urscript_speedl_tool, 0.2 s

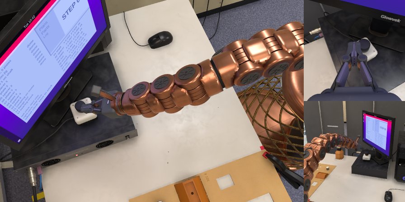R -208 845 313, -85 52 7, 9 0 100, 0. Camera 1076, 0 93 37, 100 0 0

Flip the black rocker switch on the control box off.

speedl(in_tool([-0.111, -0.125, -0.145, -0.32, -0.03, 0.21]), a=5)
rq_move(255)
